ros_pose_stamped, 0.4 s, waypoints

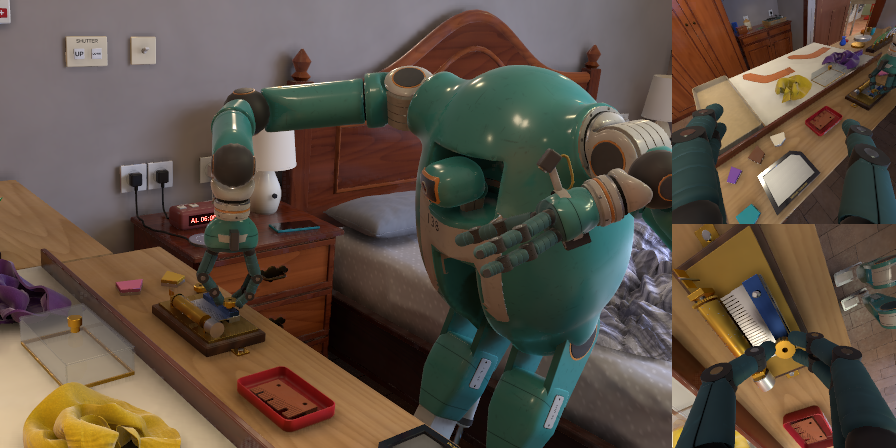R 488 -187 64, 1 1 -100, -91 41 0, 15, tips 0 -17 145, 12 13 146, -12 16 147. L 445 309 307, 76 -50 -41, -61 -78 -17, 126, tips 0 75 145, 12 -74 147, -12 -74 147. Base. Camera 1176 919 630, -61 -73 -31, -78 62 7
right_pose: {position: {x: 0.4880, y: -0.1867, z: 0.0642}, orientation: {x: -0.543, y: 0.840, z: 0.001, w: 0.004}}
right_gripper: {position: 0.0145}
right_thumb: {thumb_x: 0.0000, thumb_y: -0.0173, thumb_z: 0.1451}
right_index: {index_x: 0.0115, index_y: 0.0127, index_z: 0.1458}
right_middle: {middle_x: -0.0115, middle_y: 0.0161, middle_z: 0.1465}
left_pose: {position: {x: 0.4446, y: 0.3089, z: 0.3067}, orientation: {x: 0.778, y: -0.316, z: 0.533, w: 0.107}}
left_gripper: {position: 0.1261}
left_thumb: {thumb_x: 0.0000, thumb_y: 0.0751, thumb_z: 0.1454}
left_index: {index_x: 0.0115, index_y: -0.0741, index_z: 0.1465}
left_middle: {middle_x: -0.0115, middle_y: -0.0741, middle_z: 0.1465}
base: {forward: 0.0000, left: 0.0000, turn_left: 0.000}

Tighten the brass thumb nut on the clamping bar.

right_pose: {position: {x: 0.4871, y: -0.1851, z: 0.0642}, orientation: {x: -0.095, y: 0.995, z: 0.005, w: 0.002}}
right_gripper: {position: 0.0000}
right_thumb: {thumb_x: 0.0000, thumb_y: -0.0043, thumb_z: 0.1401}
right_index: {index_x: 0.0115, index_y: 0.0036, index_z: 0.1428}
right_middle: {middle_x: -0.0115, middle_y: 0.0040, middle_z: 0.1425}
left_pose: {position: {x: 0.4449, y: 0.3095, z: 0.3062}, orientation: {x: 0.778, y: -0.316, z: 0.533, w: 0.107}}
base: {forward: 0.0001, left: 0.0000, turn_left: 0.000}
